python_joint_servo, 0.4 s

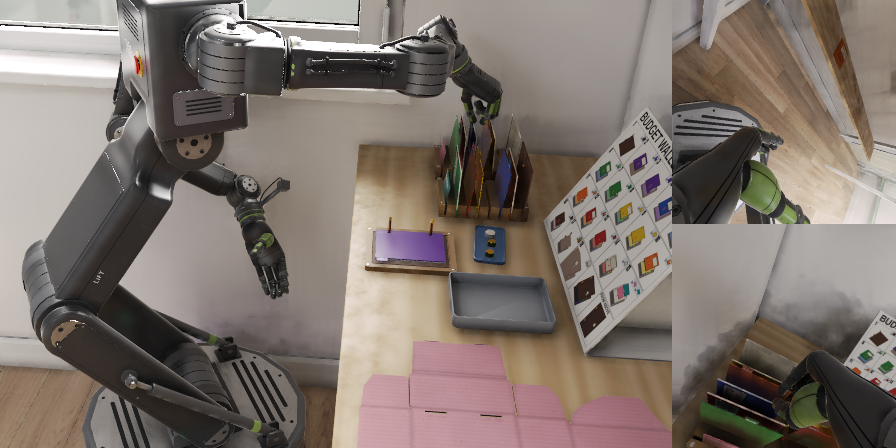R joints 86 17 -95 73 -130 76 -80, 639 -71 921, 9 15 -98, 84 -54 0, 0, tips 16 37 124, 16 57 126, 7 44 75, -10 40 66, -22 39 60. L joints -19 8 -19 81 67 -59 32, 176 -23 607, -40 -91 -8, -52 16 84, 96, tips 15 12 123, 21 -106 124, 4 -106 125, -13 -107 122, -28 -104 102. Torso joints 411. Base. Camera -338 -1427 1616, 37 78 -51, 91 -41 3
right.servo_j([1.500, 0.289, -1.650, 1.280, -2.271, 1.333, -1.397])
right.gripper.move(0.000)
right.move_thumb(0.016, 0.037, 0.124)
right.move_index(0.016, 0.057, 0.126)
right.move_middle(0.007, 0.044, 0.075)
right.move_ring(-0.010, 0.040, 0.066)
right.move_little(-0.022, 0.039, 0.060)
left.servo_j([-0.328, 0.147, -0.331, 1.407, 1.173, -1.023, 0.566])
left.gripper.move(0.096)
left.move_thumb(0.015, 0.012, 0.123)
left.move_index(0.021, -0.106, 0.124)
left.move_middle(0.004, -0.106, 0.125)
left.move_ring(-0.013, -0.107, 0.122)
left.move_little(-0.028, -0.104, 0.102)
torso.move(0.411)
base.move(0.000, 0.000, 0.000)

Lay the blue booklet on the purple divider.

right.servo_j([1.476, 0.273, -1.662, 1.260, -2.289, 1.313, -1.382])
right.move_little(-0.021, 0.039, 0.060)
